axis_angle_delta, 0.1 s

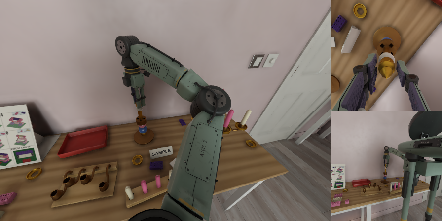R 737 13 263, 0 0 -100, 84 54 0, 35. Base. Camera 241 -19 560, 79 -18 -59, -22 -98 0

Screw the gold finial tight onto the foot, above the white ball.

position: 0.1 0.0 0.0; rotation: 0.00 -0.01 1.00 26.6
base: 0.0 0.0 0.0
